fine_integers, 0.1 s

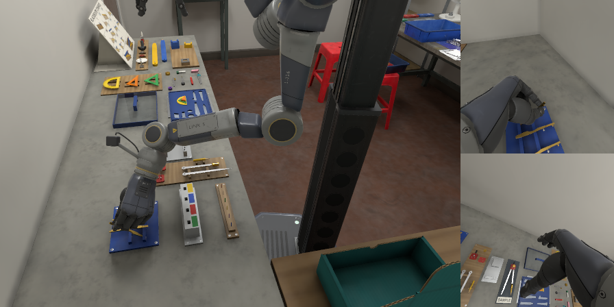R 426 -43 469, 0 0 -100, 100 0 0, 96, tips 15 -12 123, 21 106 124, 4 106 125, -13 107 122, -28 104 102. L 497 362 78, 55 15 -83, 26 -97 0, 0, tips 15 -39 124, 16 -55 125, 6 -43 71, -10 -41 63, -22 -39 57. Base. Camera 187 850 700, 5 -78 -62, -100 -7 0
42637,-4277,46879,22214,22212,-43,9600,1492,-1203,12307,2112,10563,12425,394,10632,12533,-1256,10667,12163,-2816,10435,10224,49692,36153,7790,-29055,-3872,-8991,0,1495,-3917,12428,1612,-5524,12549,631,-4345,7068,-993,-4101,6316,-2167,-3908,5732,0,0,0

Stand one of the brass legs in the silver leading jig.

42681,-4276,46862,22215,22211,-46,9600,1492,-1200,12307,2112,10562,12425,393,10631,12533,-1256,10666,12164,-2816,10434,10224,47785,35672,9083,-29729,-3937,-6954,0,1526,-4186,12322,1643,-5186,12440,626,-4334,7087,-999,-4062,6344,-2144,-3907,5723,5,-1,-1
